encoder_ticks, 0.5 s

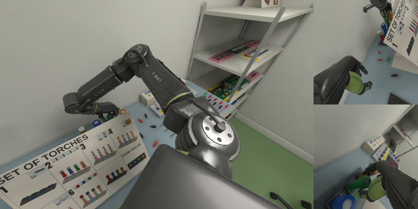R joints 102 33 -122 92 -98 97 -28, 491 -283 128, -1 0 -100, -10 -99 0, 43, tips 15 18 124, 23 76 126, 6 75 125, -10 40 63, -22 40 56. L joints 98 49 -98 84 113 -56 -31, 556 196 232, 0 0 -100, -50 87 0, 13, tips 15 -27 124, 15 -66 125, 7 -44 74, -10 -40 66, -21 -39 60. Torso joints 466. Base. Head -59 44. Camera 67 -69 618, 37 -62 -70, -86 -51 0
3205,2427,657,3091,935,3154,1731,43,15,18,124,23,76,126,6,75,125,-10,40,63,-22,40,56,3165,2603,934,3007,3338,1415,1699,13,15,-27,124,15,-66,125,7,-44,74,-10,-40,66,-21,-39,60,466,0,0,2048,1376,2549

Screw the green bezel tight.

3247,2628,624,3347,588,2896,1261,43,15,17,124,23,76,126,6,76,125,-10,41,66,-22,40,59,3164,2603,934,3006,3338,1416,1698,12,16,-27,124,15,-66,125,7,-44,74,-10,-40,66,-21,-39,60,466,0,0,2048,1377,2549
